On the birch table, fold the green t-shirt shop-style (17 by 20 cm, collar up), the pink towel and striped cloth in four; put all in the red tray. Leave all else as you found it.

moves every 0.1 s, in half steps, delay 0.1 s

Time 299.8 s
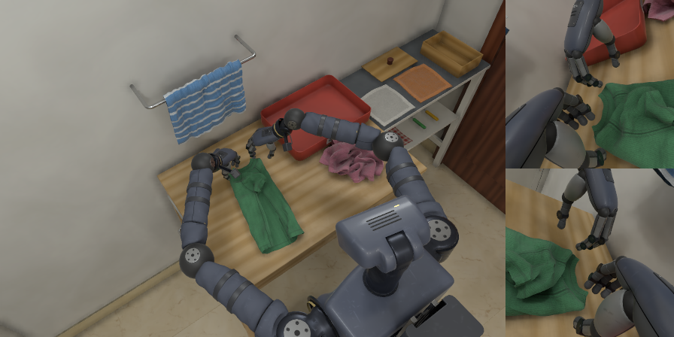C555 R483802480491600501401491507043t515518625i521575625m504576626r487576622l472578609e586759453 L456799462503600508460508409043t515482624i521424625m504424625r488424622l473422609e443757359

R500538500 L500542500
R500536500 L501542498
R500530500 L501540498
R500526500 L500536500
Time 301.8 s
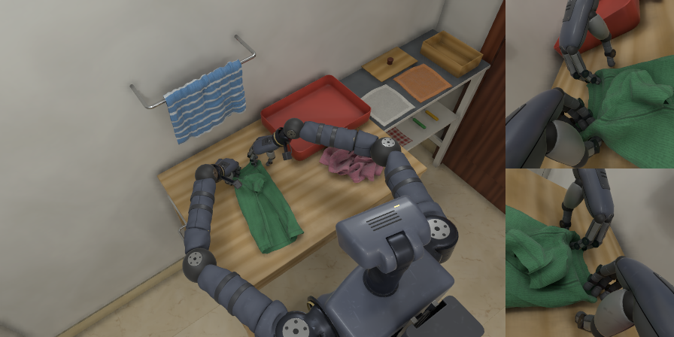C555 R483812480491600501401491506031t515525624i521571626m504571625r488571622l472573609e585764452 L456812462503600508460509409022t516470623i521433625m504432625r488431622l472429609e443764359

Lt499510502i501494501
Lt499509501i501496500
Rt499494501 Lt500509501
Rt500501500i500497500m500499500r500494500l500494500 Lt500499500i500502499r500506500l500506500
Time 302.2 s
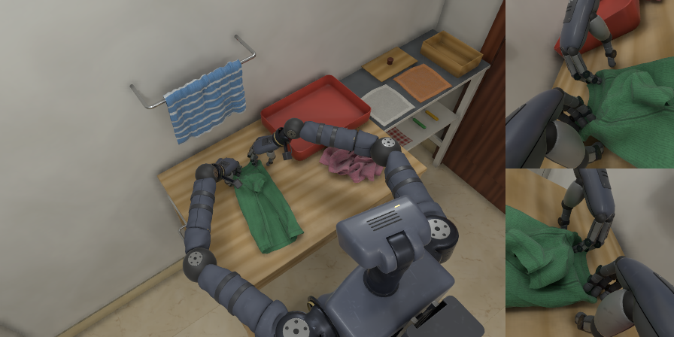C555 R483812480491600501401491506032t515524624i521571626m504571625r488571622l472573609e585764452 L456812462503600508460509409032t515475624i522428625m504429625r488429622l472427609e443764359

Rt501511497i500492498m500496499 Lt501487498i499509499m500503500
Rt502522494i499487497m500494498r500495500l500495500 Lt503473492i499516496m500506498
Rt502524492i499487496m500493497r500497500l500497500 L499506502t505462483i499521494m500510497
Rt499492502i500505501m500501501r500503500l500503500 Lt503475489i500514496r500502500l500502500
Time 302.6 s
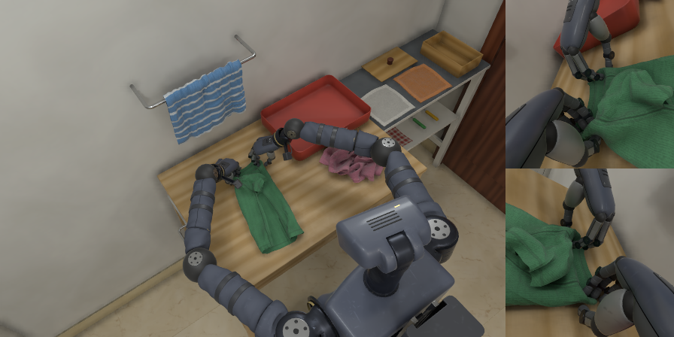C555 R483813480491600501401491506004t517543619i520560623m504564623r488564622l472566609e585764452 L456812462503600508459508409002t517455619i521439623m504436623r488435622l472433609e443764359

Ri501510502r500504500 L500500500t501491497i500507499m500504500r500503500l500503500
Rt499489504i501505502m500503502r500497500l500497500 Lt500499501i500504500m500501501
R500504500t500504500i500496500m500499500 Lt499504502i500502500m500500501r500503500l500503500
Rt501515496i499489498m500496499 Li500503500m500501501r500504500l500503500
